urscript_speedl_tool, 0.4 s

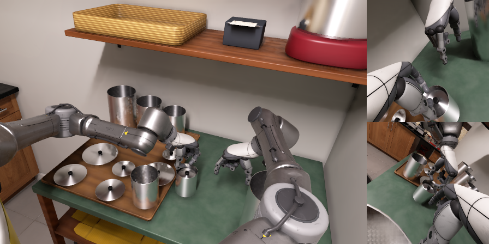R 190 604 644, 0 100 0, -88 0 48, 62, tips 10 -2 134, 17 104 135, 7 47 80, -11 43 71. L 42 615 705, 5 100 -3, -84 3 -54, 5, tips 17 -35 122, 18 -66 124, 7 -47 78, -11 -43 71. Base. Camera 733, 3 52 85, 100 -5 0

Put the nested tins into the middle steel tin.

speedl(in_tool([0.000, 0.000, 0.000, 0.00, 0.00, 0.00]), a=5) # right
rq_move(103) # right
set_thumb([0.000, 0.000, 0.000]) # right
set_index([0.000, 0.000, 0.000]) # right
set_middle([0.000, 0.000, 0.000]) # right
set_ring([0.000, 0.000, 0.000]) # right
speedl(in_tool([0.001, 0.000, -0.008, 0.00, 0.00, 0.00]), a=5) # left
rq_move(240) # left
set_thumb([0.000, 0.000, 0.000]) # left
set_index([0.000, 0.000, 0.000]) # left
set_middle([-0.002, -0.001, 0.003]) # left
set_ring([0.000, 0.000, 0.000]) # left
set_base([0.000, 0.000, 0.000])
